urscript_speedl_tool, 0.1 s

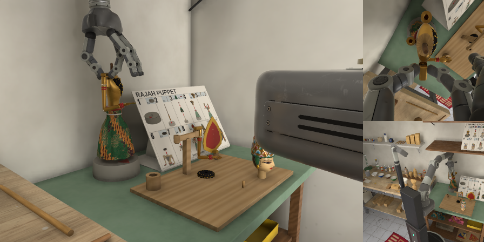R -224 10 838, 4 100 1, 99 -4 -12, 11, tips 0 -18 175, 30 94 176, 0 16 178, -30 95 176. Base. Camera 347, 0 19 98, 100 0 0

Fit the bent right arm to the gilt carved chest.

speedl(in_tool([0.002, -0.002, 0.023, 0.04, 0.06, 0.00]), a=5)
rq_move(255)
set_thumb([0.000, 0.000, 0.000])
set_index([0.000, 0.000, 0.000])
set_middle([0.000, 0.000, 0.000])
set_ring([0.000, 0.000, 0.000])
set_base([0.000, 0.000, 0.00])
